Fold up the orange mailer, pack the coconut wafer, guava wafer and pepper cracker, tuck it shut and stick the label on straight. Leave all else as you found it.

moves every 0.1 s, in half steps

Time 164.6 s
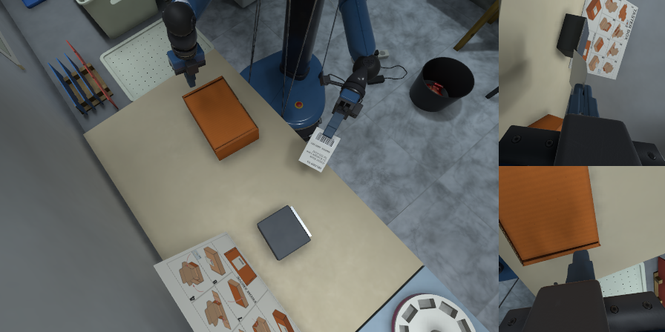C570 R443678387487599493414486451000e468630469 L544677339447524418487403480000e569642463

L380498567500522500500
L380498567500522500500
L382498565500522500500
L383498564500524500500
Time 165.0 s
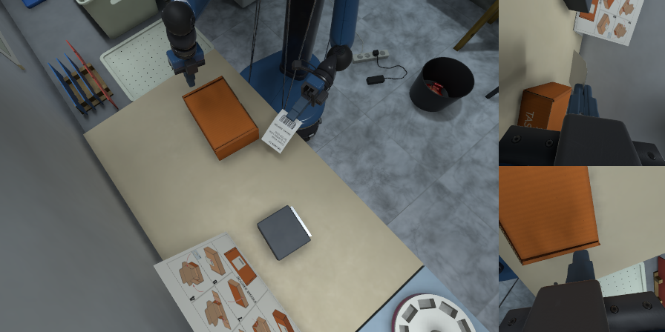C570 R443677388487599493414486451000e468630469 L518676354435524428484403482000e572641471

L382500565500524500500
L382500565500524500500
L382498565501524502500
L381498564500524503500
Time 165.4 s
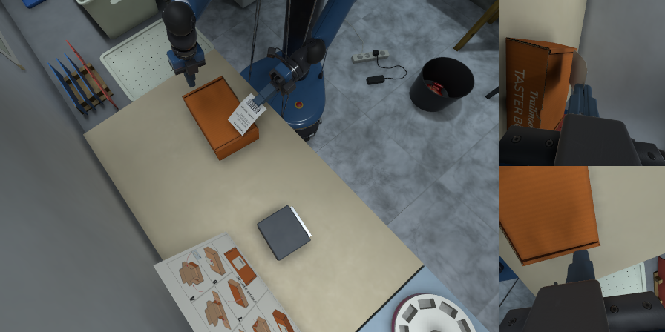C570 R443677387487599493414486451000e468630469 L492676368424524440481403485000e578641469

L381498564498524501500
L389500562500522500500
L431498539500514500500
hold
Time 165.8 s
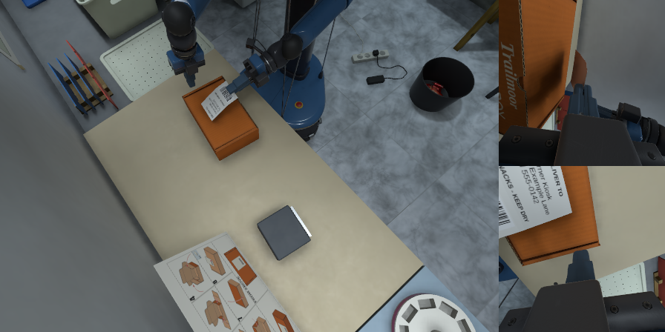C570 R443678387487599493414486451000e468630469 L474676378417524450479403488000e577642463

hold
L501498502500502500500
hold
hold
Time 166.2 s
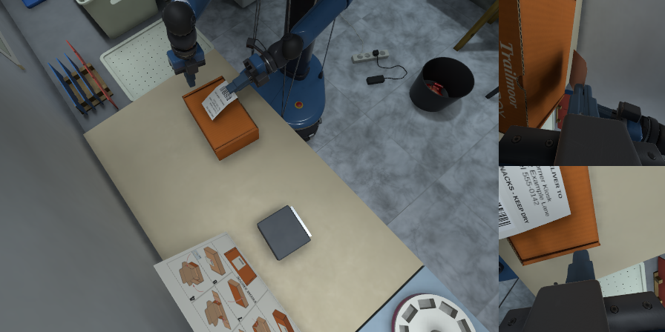C570 R443677387487599493414486451000e468630469 L474676378417524450479403488000e577642463

R510506478 L488500505
R521510458500498500500 L478502508
R526512448500496500500 L476520500502498499500
R525514449 L479536491505498496500
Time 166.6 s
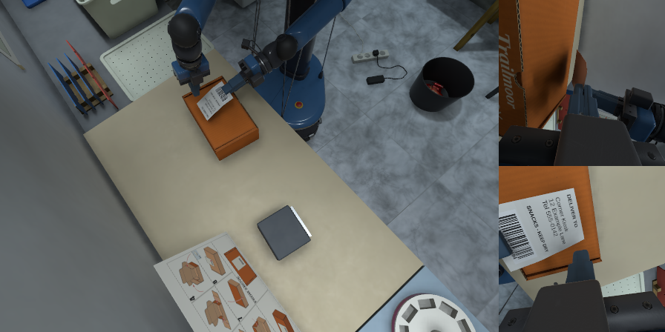C570 R447680378488599493415486450000e469627462 L470679379417525450479403487000e576642460

R525518452500498500500 L490540495506500492500
R523524456 L503540503508500488500
R520534465499498498500 L508536506508500485500
R516542476 L511530506507500486500
